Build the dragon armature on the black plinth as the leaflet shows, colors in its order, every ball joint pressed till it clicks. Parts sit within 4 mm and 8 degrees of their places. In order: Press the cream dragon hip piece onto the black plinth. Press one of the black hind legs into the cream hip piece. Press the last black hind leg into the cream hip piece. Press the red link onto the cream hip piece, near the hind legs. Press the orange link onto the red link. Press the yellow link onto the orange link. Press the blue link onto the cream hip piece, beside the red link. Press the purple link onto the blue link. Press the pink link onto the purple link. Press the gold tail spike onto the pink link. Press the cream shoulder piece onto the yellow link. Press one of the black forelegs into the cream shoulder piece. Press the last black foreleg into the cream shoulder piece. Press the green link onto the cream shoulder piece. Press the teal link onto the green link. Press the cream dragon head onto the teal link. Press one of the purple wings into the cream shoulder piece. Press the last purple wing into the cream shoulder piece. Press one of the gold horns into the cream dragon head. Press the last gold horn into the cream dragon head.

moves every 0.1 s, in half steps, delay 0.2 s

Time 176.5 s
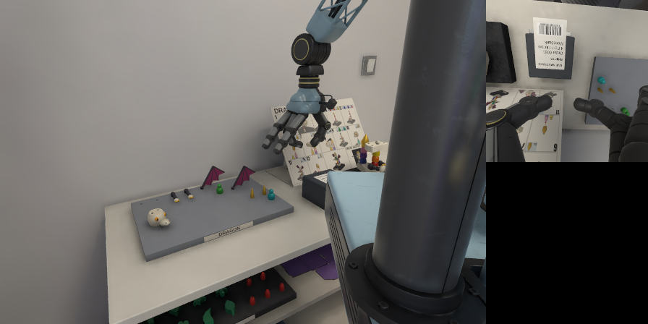C520 R541560448497600499412497453033t500465658i530624657m500521660r470624657e593412383

R391530491t500507500
R390532494499498504500t500505500
R390532494t500501500
R391532495t500501499i500498501m500496498r500499502
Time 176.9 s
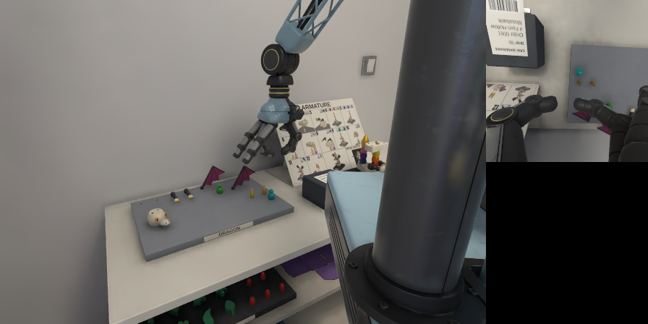C520 R518566446497600498412496453024t500473658i530624657m500521660r470624657e580418391

R391532497501500502500t500501500i500501500m500499500r500501500
R389534498t500501500i500501500m500498500
R392534501t500502500m500502501
R391534502499500503500
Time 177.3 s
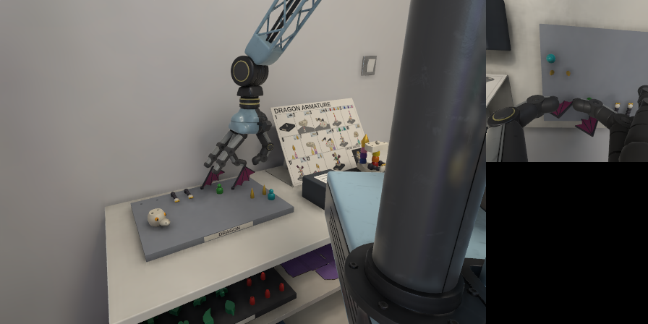C520 R496573445495600497412495453021t500475658i530624657m500519659r470625657e566426398

R391534504
R392534506i500501498
R394534507501500504500
R399534507i500503497
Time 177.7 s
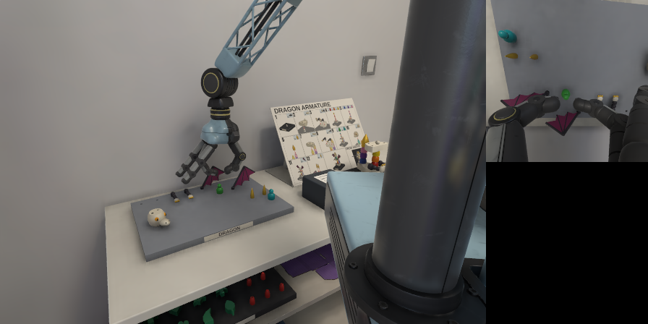C520 R474580445495600496412493453021t500476658i530623659m500521660r470624657e551437403

R410532508i500503497
R430526507i500503497
R455518505i500503497
R480508505i500503497
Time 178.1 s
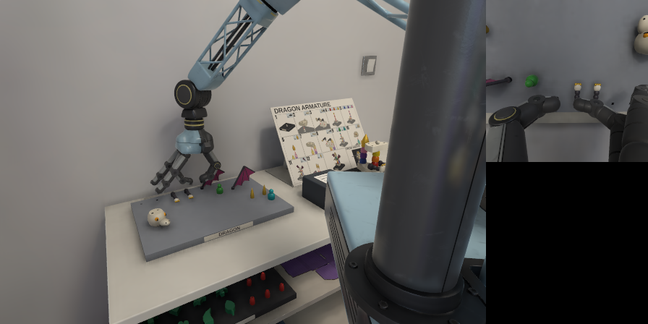C520 R454586446494600496412492453021t500477658i530620661m500521660r470624657e539448406

R494502502i500503497
Ri500503497
Ri500506494
hold
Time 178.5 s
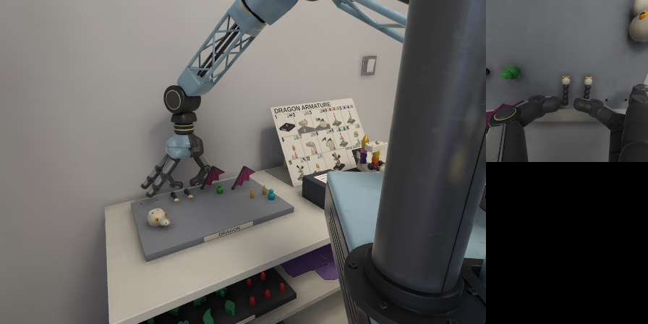C520 R450588446493600496412492453021t500477658i530618663m500521660r470624657e537450406

hold
R500510500
R499518498
R499524498
R500522500t500502500m500498500
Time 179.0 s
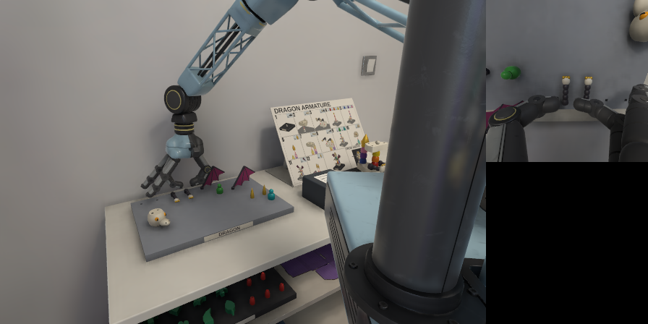C520 R450589446493600497412492453021t500477658i530619662m500521660r470624657e536450406

R502518499t500505500m500495500
R502514499m500495500
R499508498t500504500m500495500
R500504500t500503500m500495500
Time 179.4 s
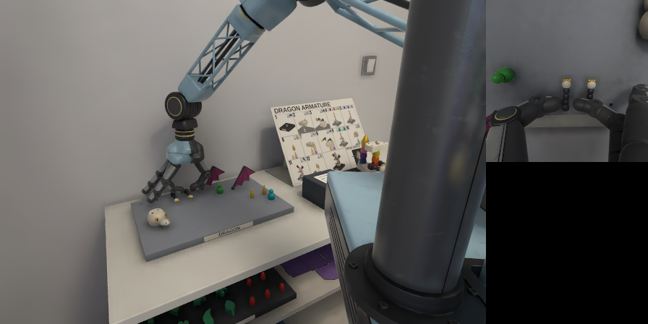C520 R450593446493600496412492453015t500479658i530619662m500518660r470624657e535453407

R500502500t500503500m500495500
Rt500504500m500495500
Rt500504500m500495500
Rt500499500m500499500
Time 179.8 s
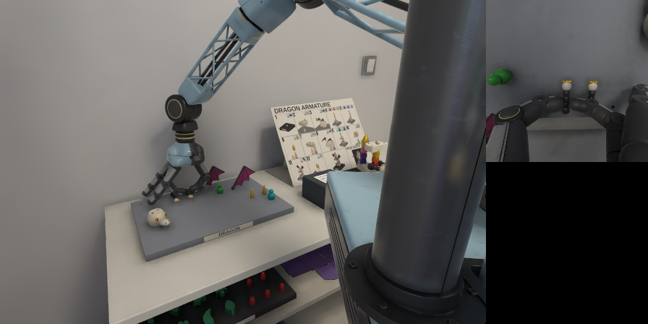C520 R450595446493600496412492453006t500483658i530619662m500512660r470624657e535453407

Rt500502498i500505496m500495497r500499501
Ri500502498r500497502
R500496500t500504498i500501499m500494497r500496503
R500490500i500499501r500496503
